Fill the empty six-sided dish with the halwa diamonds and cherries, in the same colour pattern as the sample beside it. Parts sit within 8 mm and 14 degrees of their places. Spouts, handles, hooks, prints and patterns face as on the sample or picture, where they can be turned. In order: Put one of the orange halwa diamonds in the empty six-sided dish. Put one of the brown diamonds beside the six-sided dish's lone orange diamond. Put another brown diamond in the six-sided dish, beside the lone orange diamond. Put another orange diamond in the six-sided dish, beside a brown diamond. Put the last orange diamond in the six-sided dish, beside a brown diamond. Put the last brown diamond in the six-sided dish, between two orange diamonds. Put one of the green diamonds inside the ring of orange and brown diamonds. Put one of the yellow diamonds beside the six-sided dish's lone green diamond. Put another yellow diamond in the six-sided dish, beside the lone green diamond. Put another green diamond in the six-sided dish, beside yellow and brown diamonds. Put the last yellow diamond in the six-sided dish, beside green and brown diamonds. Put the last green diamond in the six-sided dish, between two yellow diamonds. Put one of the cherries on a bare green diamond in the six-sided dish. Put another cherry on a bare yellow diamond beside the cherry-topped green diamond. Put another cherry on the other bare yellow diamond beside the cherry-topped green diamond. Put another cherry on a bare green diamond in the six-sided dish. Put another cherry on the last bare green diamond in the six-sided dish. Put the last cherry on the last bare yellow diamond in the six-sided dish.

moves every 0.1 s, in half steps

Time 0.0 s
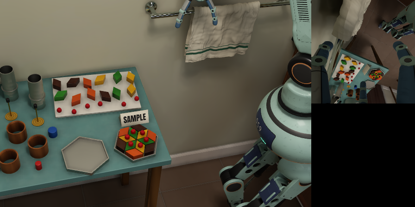C545 R552734598500600500522500403142t500418647i571541647m429541647e611639544

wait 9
R500498500t500501500i499500500m501500500
R500488500t500512500i490494500m510494500
R500478498
R494470484t500510499i491495499m509495499
R489468470t500507499i491495499m509495499
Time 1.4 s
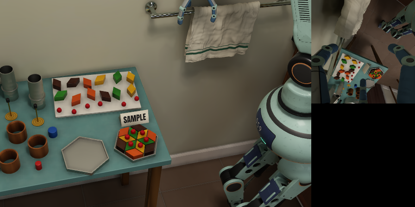C545 R552730596500600500522500403123t500430647i560535647m440535647e612638542

R483474458t500506500i490495500m510495500
R481484452t500505500i490494500m510494500
R479490448t500506500i489494500m511494500
R481496448498502500500t500507500i490494500m510494500
R481498448498510500500t500508500i490494499m510494499
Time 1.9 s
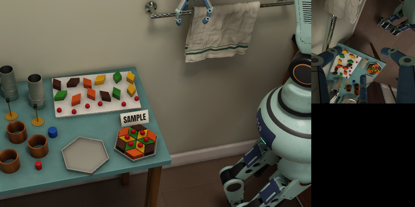C545 R547725584500600500522500402093t500440646i545526647m455526647e614637537

R481500448500518500500t500509500i490494495m510494495
R479500448500526500500t500509500i490494491m510494491
R479500450500532500500t500509500i489493488m511493488
R481500450498534502500t500511495i495497494m505497494
R481500448498536502500t500512492i496498495m504498495
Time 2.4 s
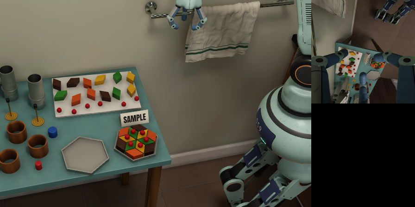C545 R541725569500600500497500400058t500455645i529517635m471517635e615636533

R481500448500536500500t500512489
R479500448500536500500t500510493i498499498m502499498
R479500448498536500500t500508499i492495495m508495495
R481500448498536500500t500499501i500500499m500500499
R481500448500536500500t500500497i501500500m499500500
